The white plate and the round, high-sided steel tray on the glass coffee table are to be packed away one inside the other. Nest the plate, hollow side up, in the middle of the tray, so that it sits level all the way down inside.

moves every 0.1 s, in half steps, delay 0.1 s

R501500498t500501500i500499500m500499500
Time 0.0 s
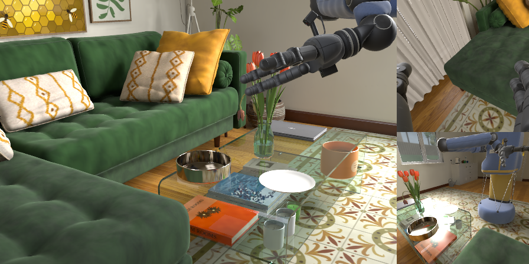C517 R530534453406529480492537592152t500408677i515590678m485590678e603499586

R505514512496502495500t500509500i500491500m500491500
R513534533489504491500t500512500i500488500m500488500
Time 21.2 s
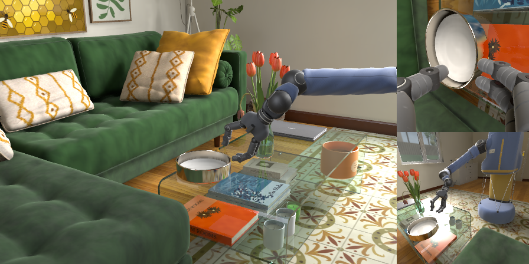C517 R528624599443574537562567460051t500462677i515536678m485536678e684566609

R550428467507500509500
R544434468507500509500
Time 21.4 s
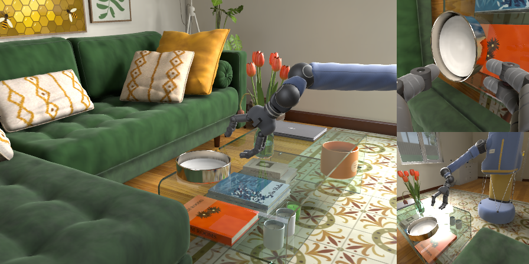C517 R533617596442572537560569461074t500450677i515547678m485547678e688565610

R535448476507500509500
R520470486
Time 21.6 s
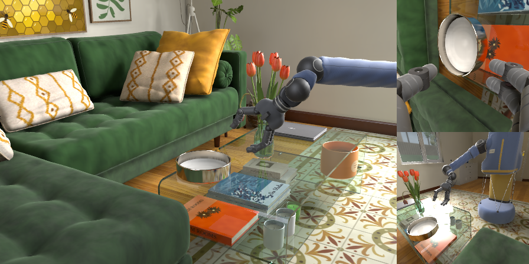C517 R538610593439569539558572462079t500448677i515550678m485550678e692563611

R506490494
hold
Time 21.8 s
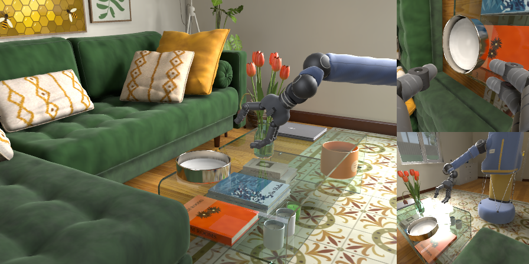C517 R540606591438567540556574464079t500448677i515550678m485550678e695562612

hold
hold
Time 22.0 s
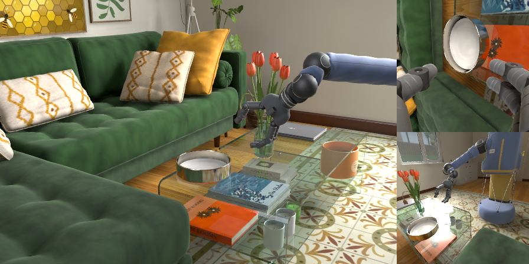C517 R540606591438567540556574464079t500448677i515550678m485550678e694562612

hold
R501500498
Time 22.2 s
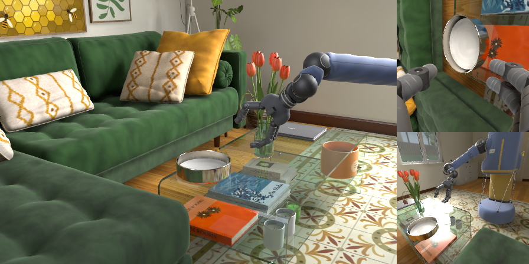C517 R540606591438567540556574464079t500448677i515550678m485550678e694562612

hold
hold
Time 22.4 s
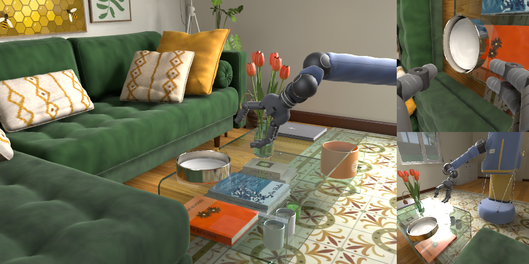C517 R540606591438567540556574464079t500448677i515550678m485550678e694562612

hold
hold
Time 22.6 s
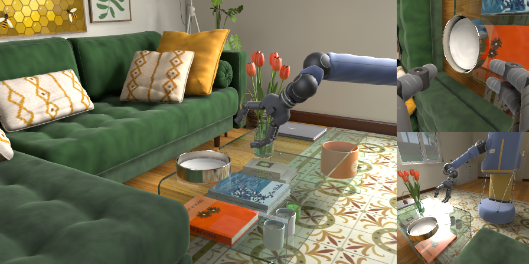C517 R540606591438567540556574464079t500448677i515550678m485550678e694562612

hold
hold
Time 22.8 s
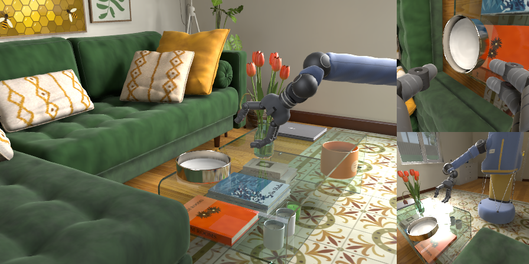C517 R540606591438567540556574464079t500448677i515550678m485550678e694562612

done
